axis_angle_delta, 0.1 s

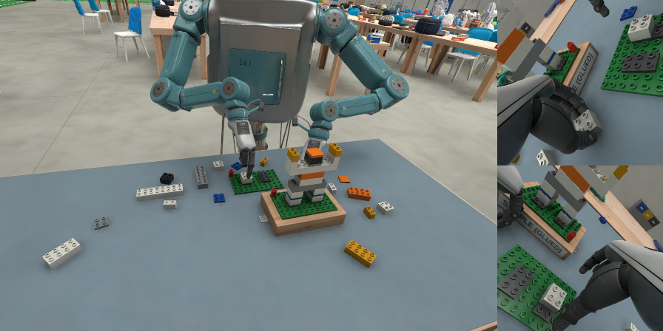R 461 7 75, 0 -1 -100, 94 35 0, 54, tips 15 -2 125, 15 90 125, 6 43 74. L 424 193 20, 0 0 -100, -98 22 0, 25, tips 15 -26 124, 24 -67 125, 6 -67 125. Base. Camera 1096 63 524, -82 -6 -57, -11 99 6

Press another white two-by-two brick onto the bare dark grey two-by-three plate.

right position: 1.5 -0.9 0.3; rotation: 0.00 0.00 -1.00 2.0; gripper: 4.4; thumb: 0.0 0.5 -0.1; index: 0.1 -1.2 -1.8; middle: 0.0 0.0 0.0
left position: 0.0 0.0 0.0; gripper: 1.1; thumb: 0.3 -2.9 -1.0; index: -0.2 1.6 -0.5; middle: -0.1 1.4 -0.5
